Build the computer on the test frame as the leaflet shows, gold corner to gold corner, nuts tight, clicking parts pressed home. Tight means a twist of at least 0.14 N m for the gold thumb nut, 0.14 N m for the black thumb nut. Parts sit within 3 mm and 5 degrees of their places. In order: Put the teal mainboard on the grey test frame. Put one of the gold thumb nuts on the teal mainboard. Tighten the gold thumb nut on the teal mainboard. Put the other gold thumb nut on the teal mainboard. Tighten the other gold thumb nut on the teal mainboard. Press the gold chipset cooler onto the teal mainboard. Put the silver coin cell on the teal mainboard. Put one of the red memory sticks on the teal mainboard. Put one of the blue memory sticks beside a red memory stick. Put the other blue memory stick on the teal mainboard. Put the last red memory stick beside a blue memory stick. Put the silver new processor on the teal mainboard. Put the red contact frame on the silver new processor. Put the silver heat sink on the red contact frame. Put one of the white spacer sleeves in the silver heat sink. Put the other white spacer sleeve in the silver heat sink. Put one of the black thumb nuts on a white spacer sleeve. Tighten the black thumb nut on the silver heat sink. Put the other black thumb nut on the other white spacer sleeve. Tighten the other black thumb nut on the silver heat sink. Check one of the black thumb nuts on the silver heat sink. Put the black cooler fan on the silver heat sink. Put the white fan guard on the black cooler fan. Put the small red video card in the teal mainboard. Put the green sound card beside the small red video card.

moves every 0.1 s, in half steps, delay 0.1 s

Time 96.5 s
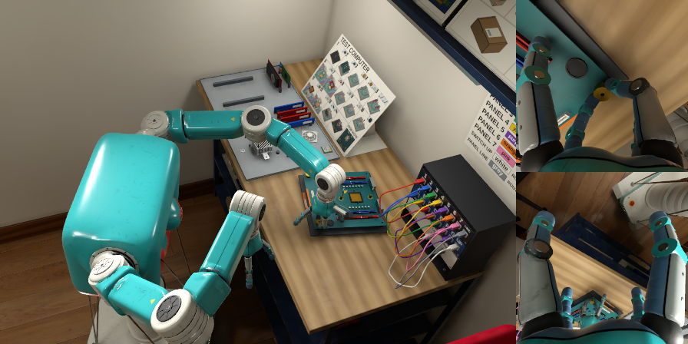C547 R507768424500600500482500598126t500427623i572500623m500572623r428500623e476722359 L568817493499600501501501400014t500514623i576500622m500487623r422500621e513755539

L494498503499616501500r500500499
L496498501500616503500t500483489r502500501
L496498501501616501500
L496498501500618500500
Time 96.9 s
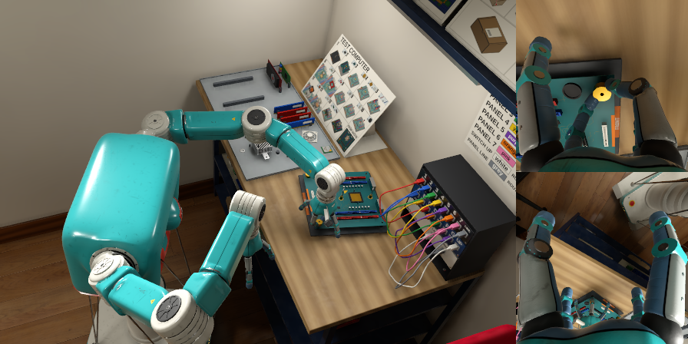C547 R507768424500600500482500598126t500427623i572500623m500572623r428500623e476722359 L568817493499600501423500436014t500514622i575500622m500486623r423500621e513757540

L494498503499616501500t500486492m500521487
L494498503500616503500t500494497m500510495e499502501
L497498503501614501500t500501500m500501500r499500500
L497498503500576500500t500503500m500499499
